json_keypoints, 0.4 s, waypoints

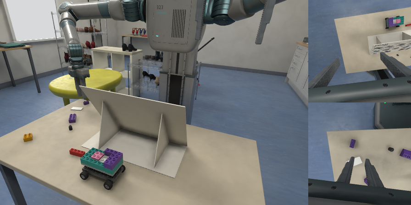R 302 -465 826, 0 0 -100, 19 98 0, 34. L 551 284 1216, 0 0 -100, 0 -100 0, 128. Base. Camera 1050 301 1249, -84 -34 -42, -39 92 3
{"right": {"points": [301.9, -464.5, 945.6, 296.9, -490.9, 825.6, 307.0, -438.2, 825.6]}, "left": {"points": [551.2, 284.3, 1335.7, 551.0, 210.3, 1215.7, 550.9, 358.3, 1215.8]}, "base": [0.0, 0.0, 0.000]}

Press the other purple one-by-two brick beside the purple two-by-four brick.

{"right": {"points": [250.5, -490.9, 908.0, 241.5, -515.9, 787.9, 259.7, -465.5, 788.0]}, "left": {"points": [551.2, 284.6, 1335.7, 550.9, 210.6, 1215.7, 550.8, 358.6, 1215.7]}, "base": [0.0, 0.1, 0.000]}
